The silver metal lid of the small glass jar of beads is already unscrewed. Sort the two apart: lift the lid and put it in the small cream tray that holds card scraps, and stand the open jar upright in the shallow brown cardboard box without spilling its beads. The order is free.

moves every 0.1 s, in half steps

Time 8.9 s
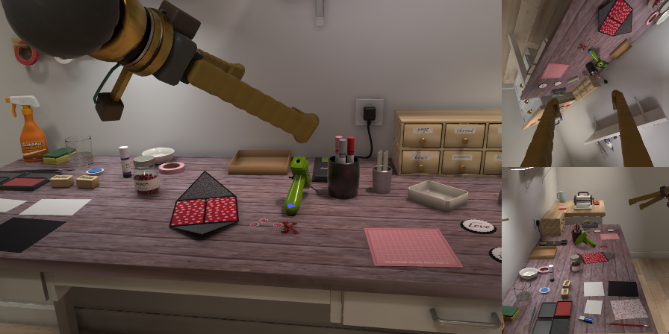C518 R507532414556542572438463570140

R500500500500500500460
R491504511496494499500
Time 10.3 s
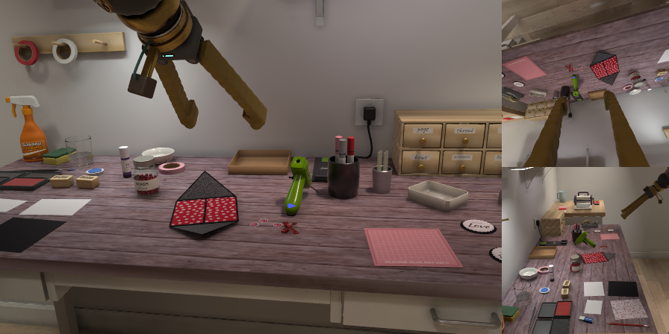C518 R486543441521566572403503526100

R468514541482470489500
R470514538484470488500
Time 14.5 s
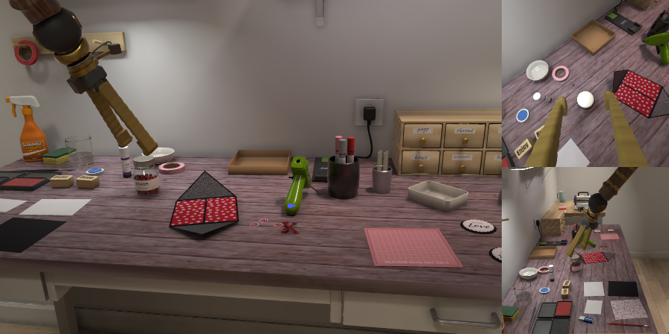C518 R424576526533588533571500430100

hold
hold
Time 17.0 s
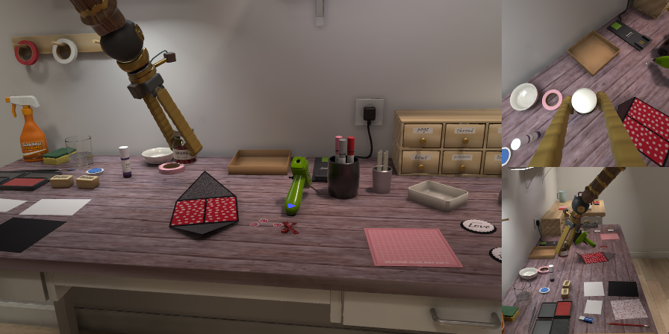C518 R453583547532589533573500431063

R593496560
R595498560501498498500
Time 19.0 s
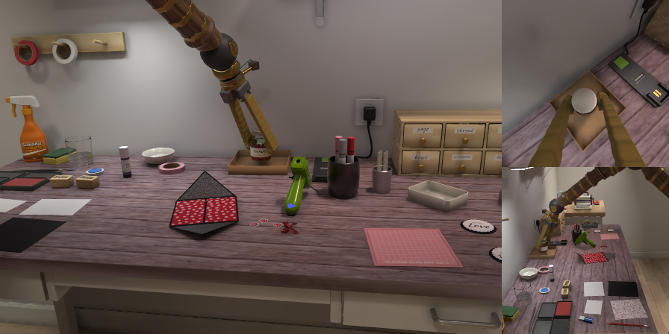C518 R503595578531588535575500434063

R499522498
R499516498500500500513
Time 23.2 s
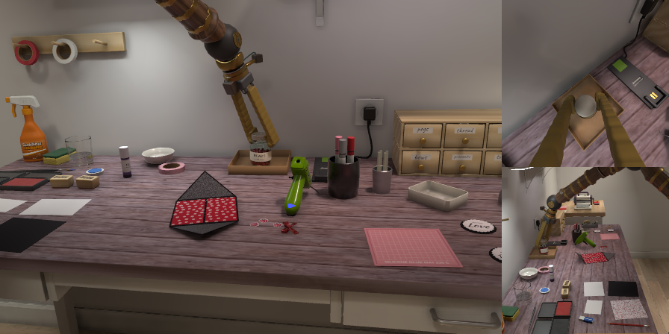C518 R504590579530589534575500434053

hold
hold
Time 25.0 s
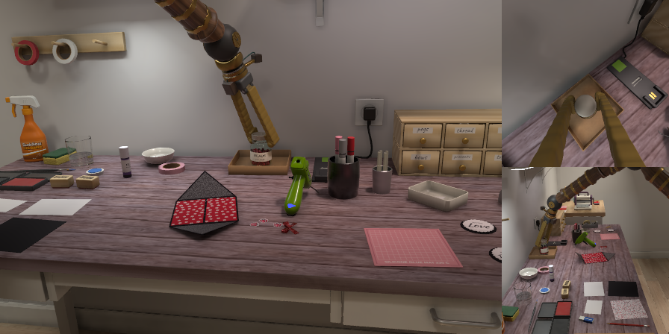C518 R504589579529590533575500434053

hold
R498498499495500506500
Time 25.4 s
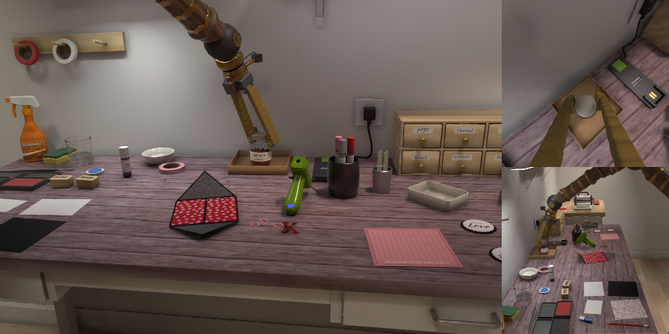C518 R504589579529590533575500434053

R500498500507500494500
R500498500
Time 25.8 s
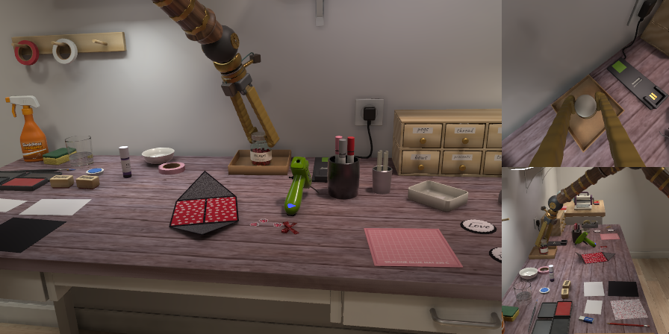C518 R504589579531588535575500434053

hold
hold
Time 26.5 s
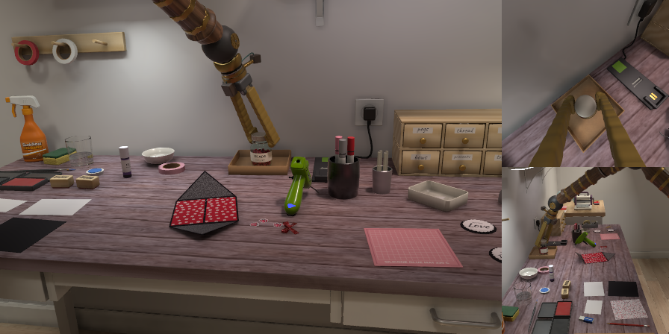C518 R504589579531588535575500434058

R498500499500500500482
hold
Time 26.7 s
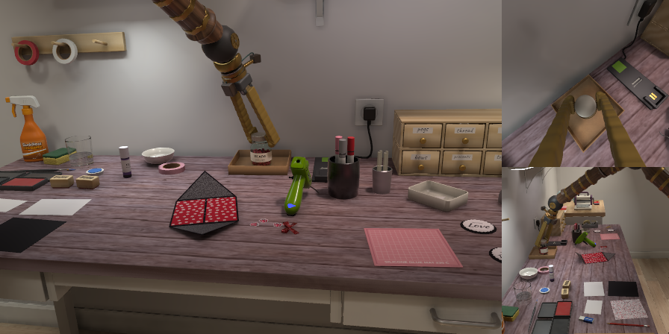C518 R504589579531588535575500434054

hold
hold
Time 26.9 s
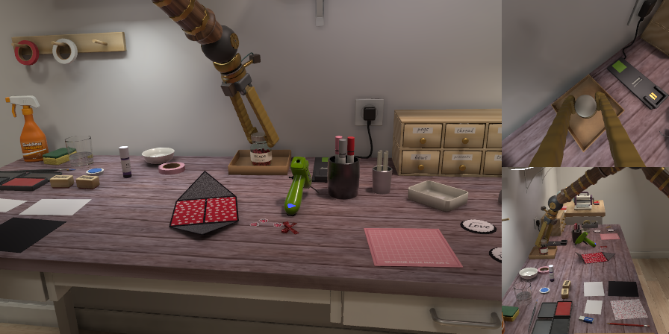C518 R504589579531588535575500434053

hold
hold
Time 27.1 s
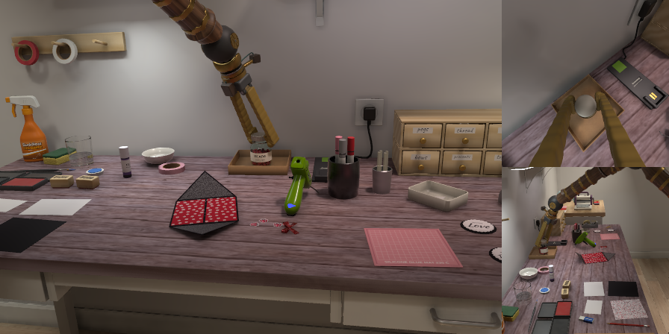C518 R504589579531588535575500434053

hold
hold
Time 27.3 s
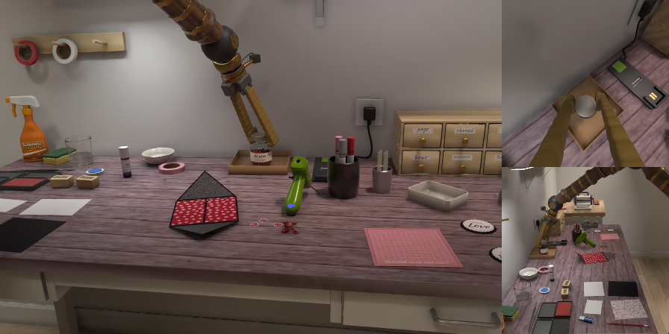C518 R504589579531588535575500434053

hold
hold
R502500499
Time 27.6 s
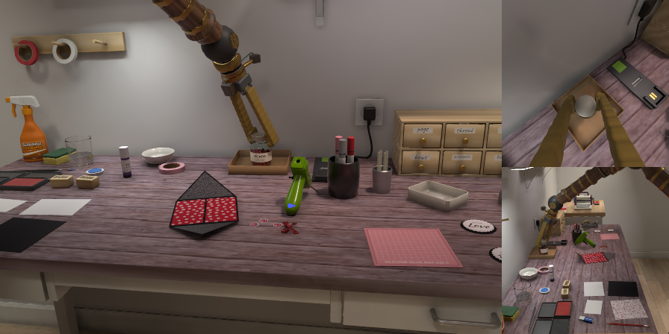C518 R504589579531588535575500434053

hold
hold
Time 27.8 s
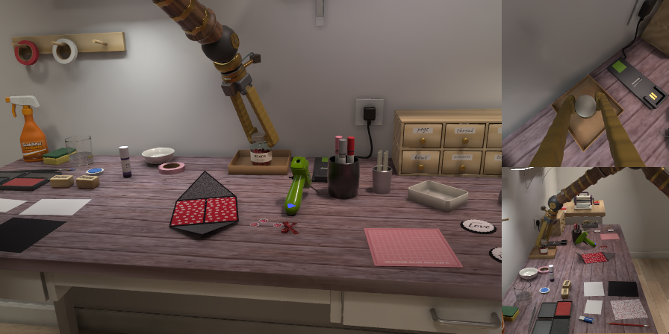C518 R504589579531588535575500434053

hold
R500500500495500504500
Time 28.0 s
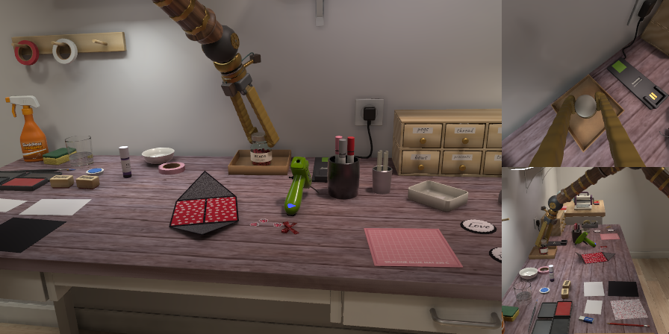C518 R504589579531589535575500434053

R499500498492500507500
R500498500502500499500
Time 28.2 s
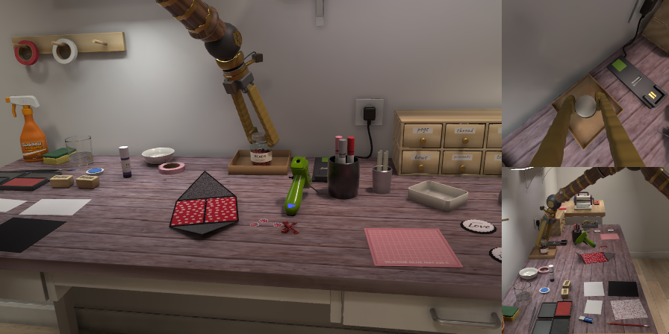C518 R504589579529590532575500433053

R502496501514500490500
R500498500505500496500
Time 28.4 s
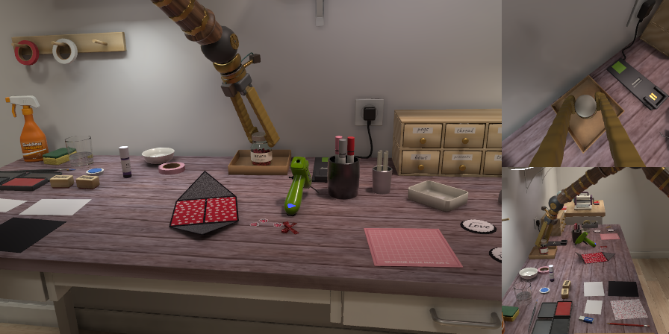C518 R504589579532587537575500433053

R498498499490500507500
R500498500497500503500
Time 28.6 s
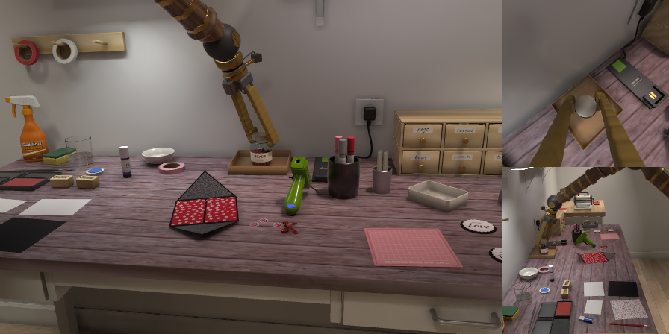C518 R504589579530590533575500433053

R501498502510500493500
R500498500503500497500
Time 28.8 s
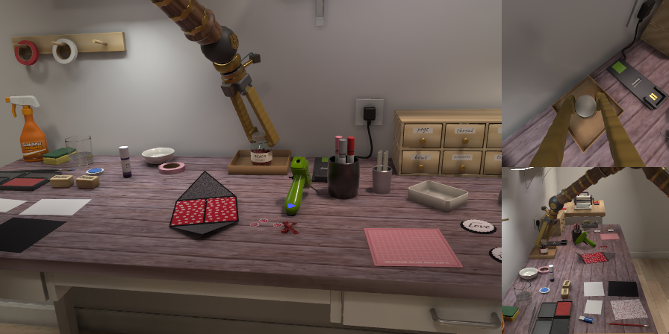C518 R504589579532587537575500433053

R498498499490500509500
R500498500492500507500
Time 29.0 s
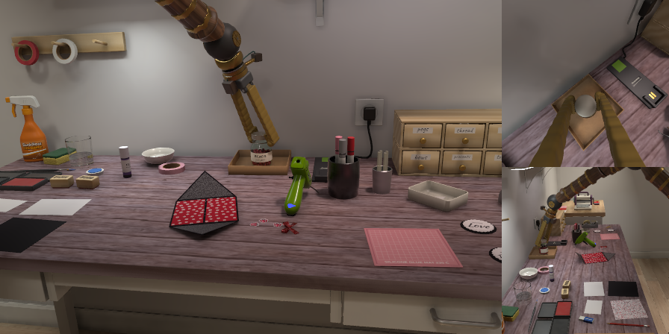C518 R504589579529590533575500433053

R500500500503498497500
hold
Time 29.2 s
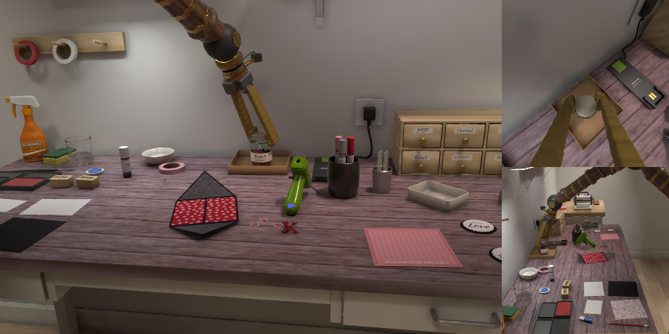C518 R504589579531589535575500434053

R500498500503500497500
R500498500
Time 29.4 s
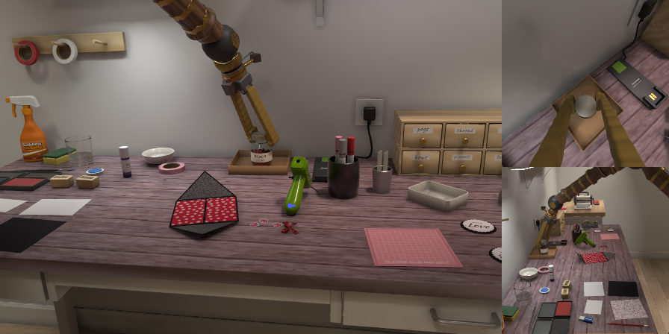C518 R504589579531588535575500434053

hold
hold
R500502500
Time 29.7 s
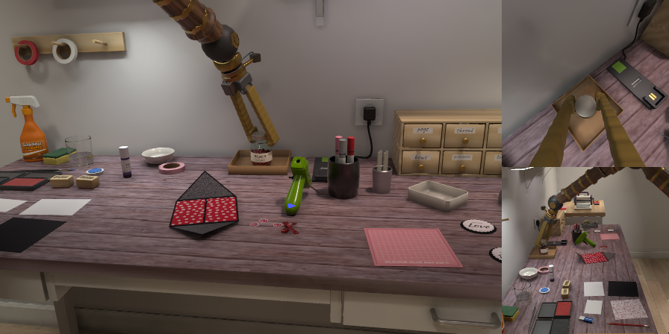C518 R504589579531588535575500434053

R500504500500500500510
R500502500500500500508
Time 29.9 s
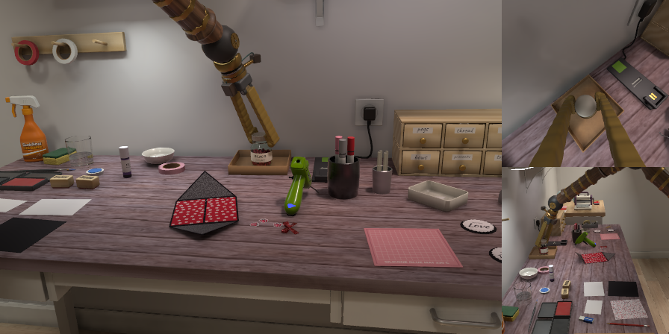C518 R504589579531588535575500434053

hold
hold
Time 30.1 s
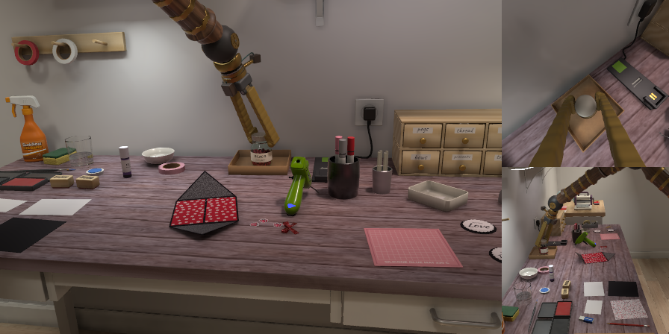C518 R504589579531588535575500434054

hold
hold
R499498498
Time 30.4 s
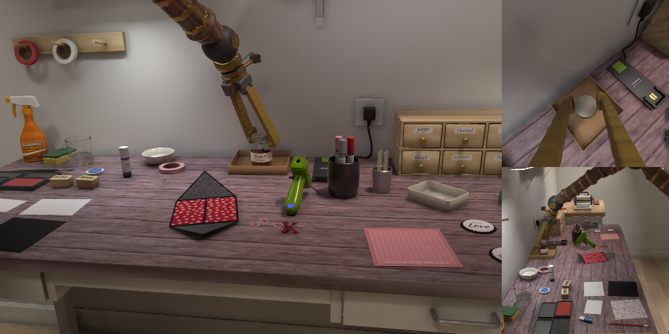C518 R504589579531588535575500434061

R497486497
R494474495
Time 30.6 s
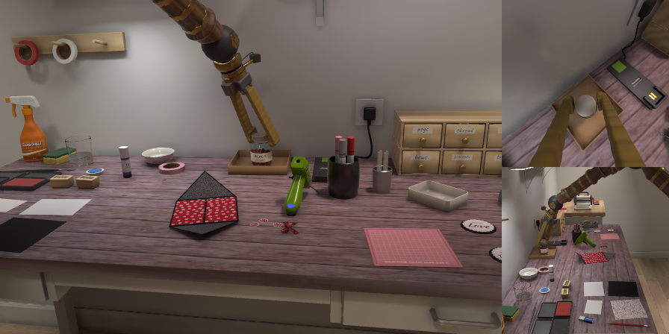C518 R504588579531588535575500434061

R494474495
R497482497
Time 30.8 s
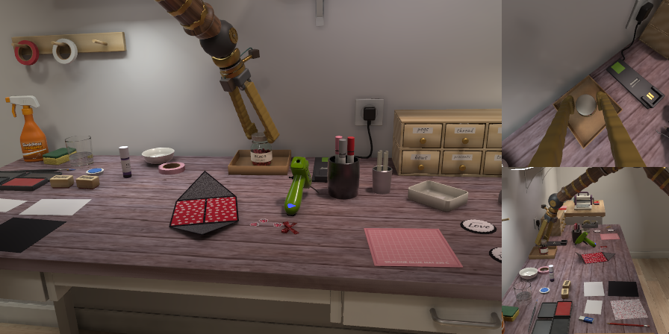C518 R503585578531588535575500434061

R498492499
hold
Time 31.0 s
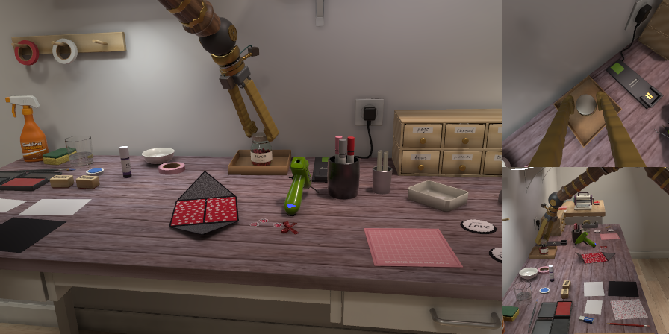C518 R503584578531588535575500434061

R500500500500500500479
hold
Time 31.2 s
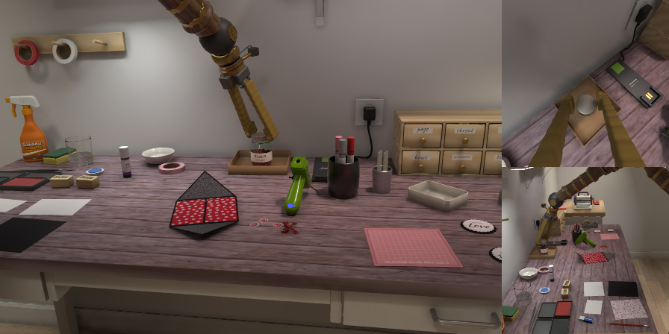C518 R503584578531588535575500434061

hold
hold
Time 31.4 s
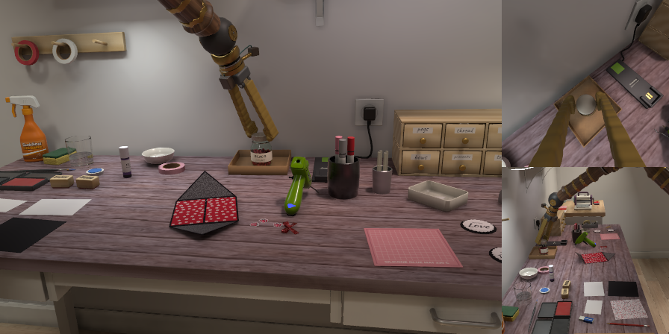C518 R503584578531588535575500434053

hold
hold
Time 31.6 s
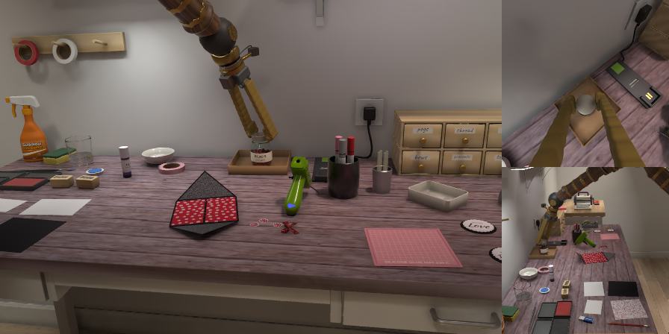C518 R503584578531588535575500434053

hold
hold
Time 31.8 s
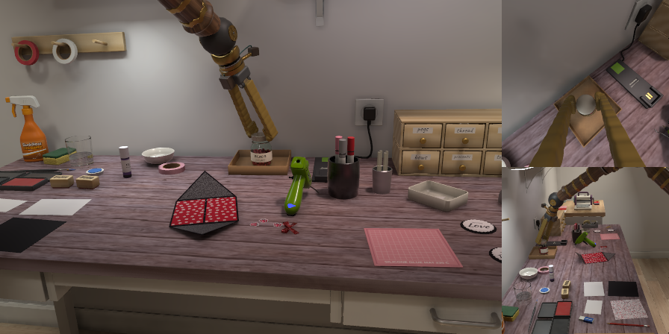C518 R503584578531588535575500434052

hold
R500492500
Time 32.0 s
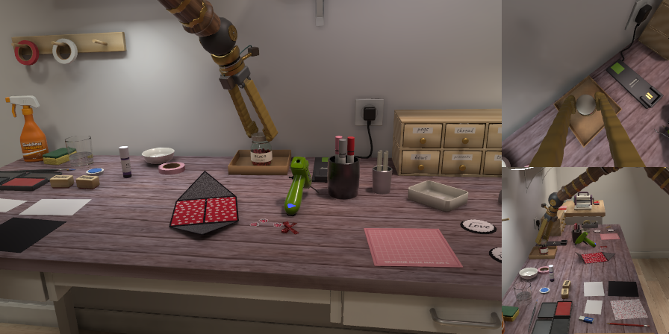C518 R503584578531588535575500434052

R500484500
R500476500
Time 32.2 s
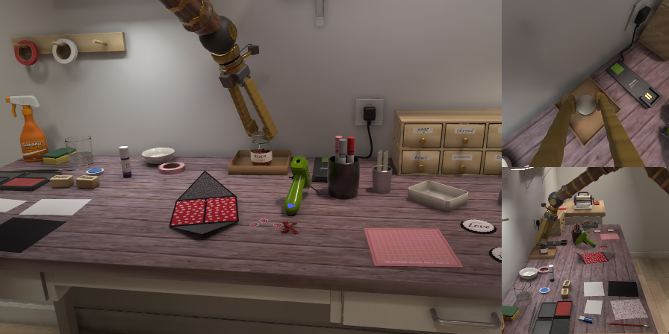C518 R503583578531588535575500434052

R500476500
R500482500
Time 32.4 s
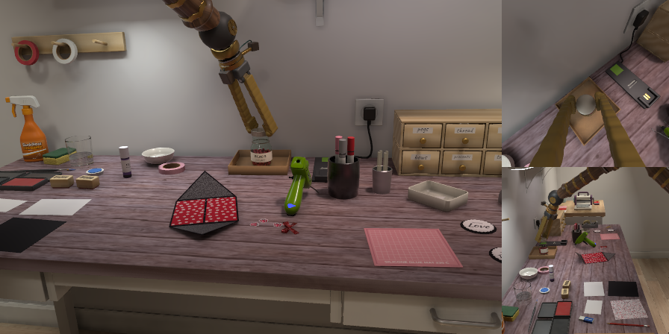C518 R503580578531588535575500434052

hold
hold
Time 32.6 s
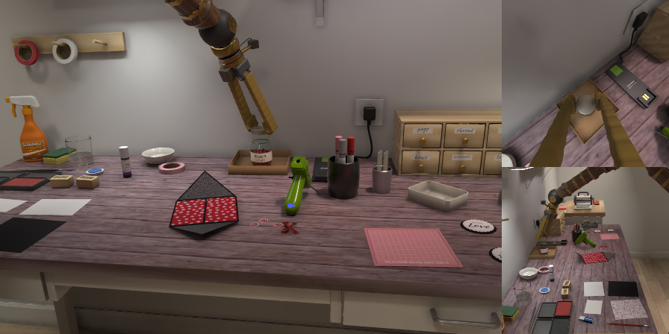C518 R503579578531588535575500434052

hold
R501476498
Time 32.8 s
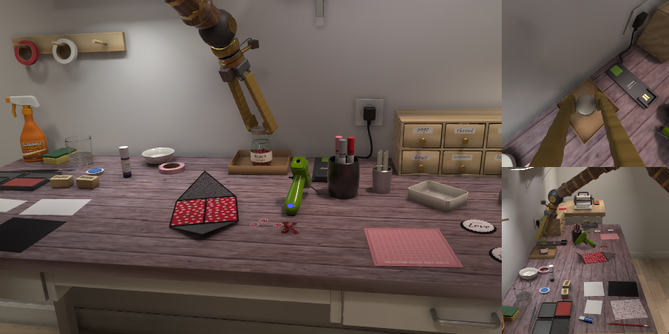C518 R503579578531588535575500434052

R507452494
R520432484500498500500
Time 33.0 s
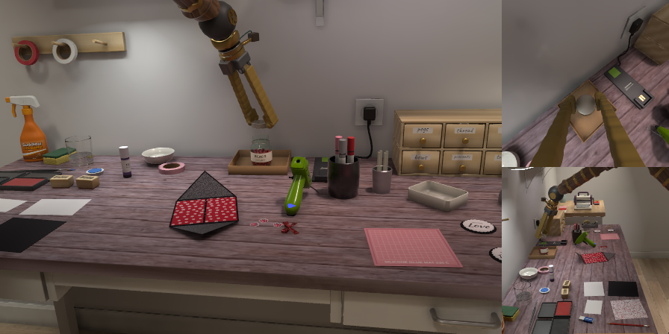C518 R504573577531588535575500434052

R534428473
R552434458500496500500
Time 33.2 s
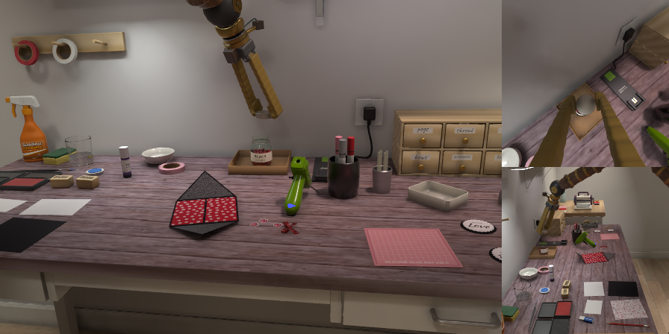C518 R508565574531588536576500435052

R570450446502494499500
R580468439502494499500
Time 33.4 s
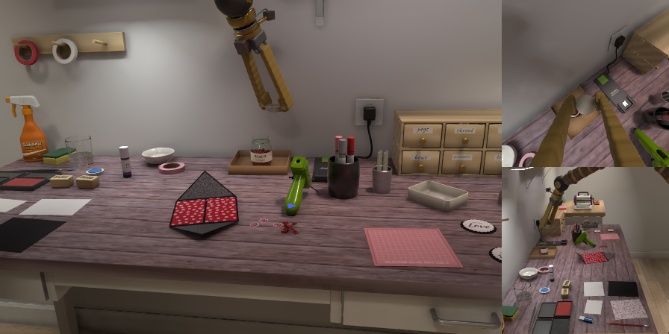C518 R517560567530588537577501437052

R583482436500494500500
R583492434499494498500
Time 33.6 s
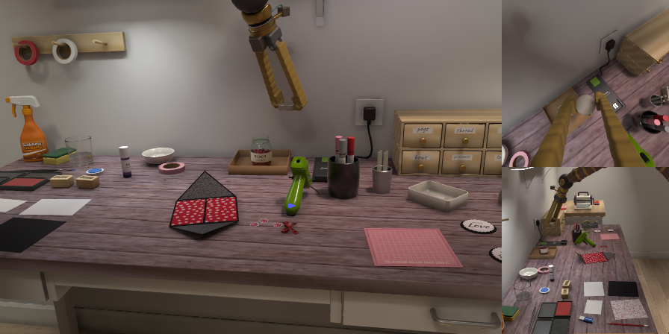C518 R525559561529588538579501439052

R583496434501496498500
R585498433501496498500
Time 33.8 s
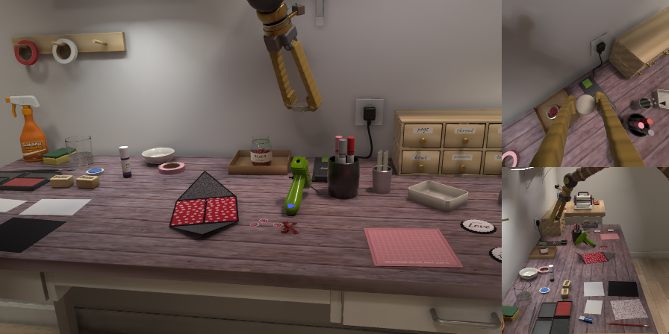C518 R534559553529587539580501440052

R585500433499494498500
R585500433499494498500
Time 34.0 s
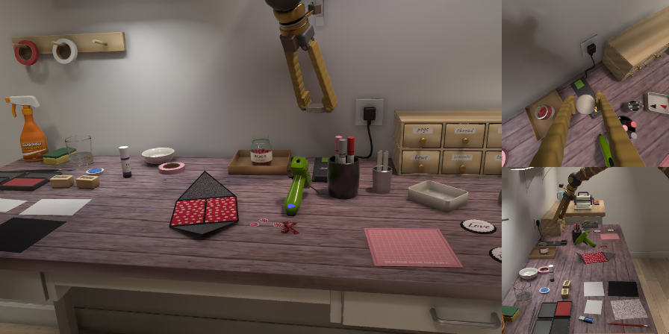C518 R543559546528587540582500442052

R585500433499496498500
R585500435501496498500
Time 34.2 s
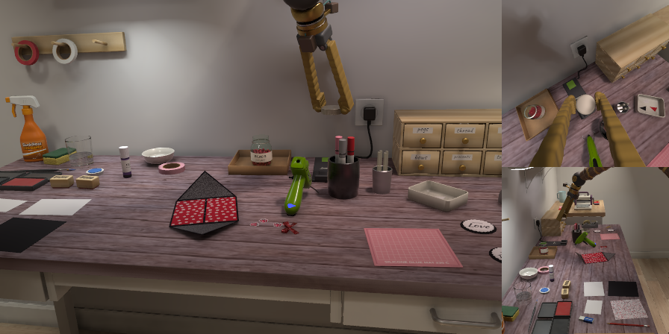C518 R550559541528587540582500443052

R583500436501494498500
R583500434
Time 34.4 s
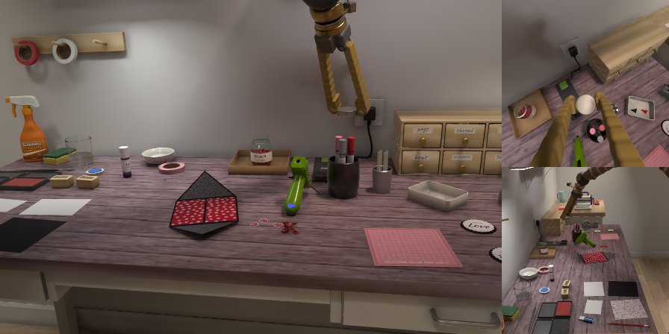C518 R559559534527587542584500445052

R585500433500496500500
R585502433499494498500
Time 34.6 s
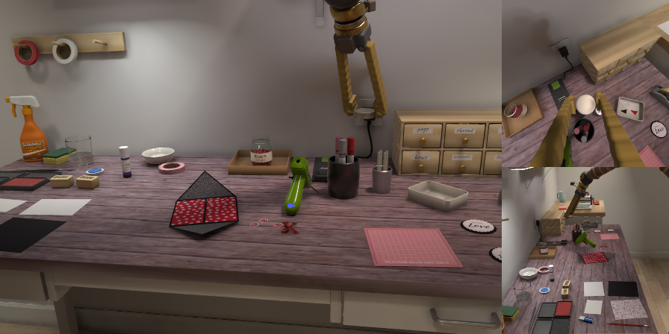C518 R570559525526587542585500447052

R583506436501494498500
R581514436501494498500
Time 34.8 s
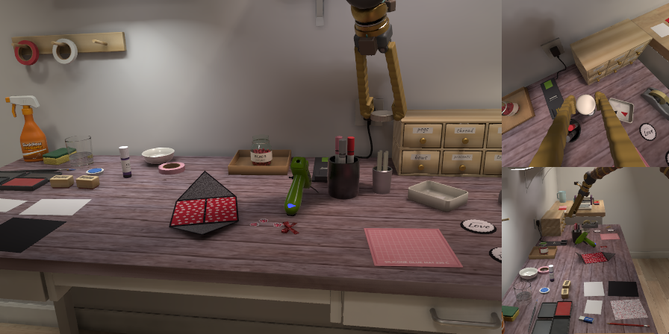C518 R579560518525586543586500449052

R581526436501494498500
R576538440502496499500
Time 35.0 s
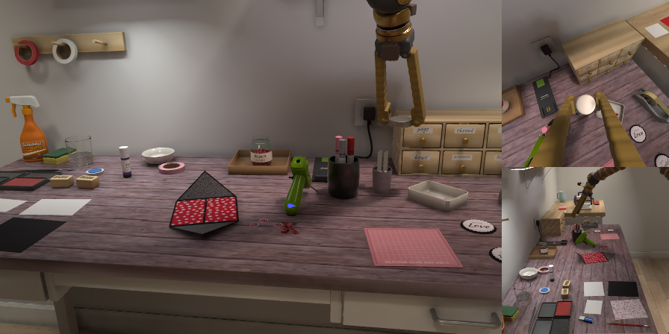C518 R588563511525586544587500451052

R571554444502496499500
R563566452501496498500
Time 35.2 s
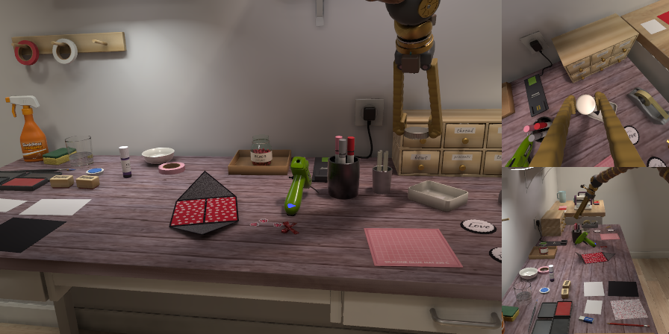C518 R595569505524586546588501453052

R553578459499496498500
R541576469499496498500
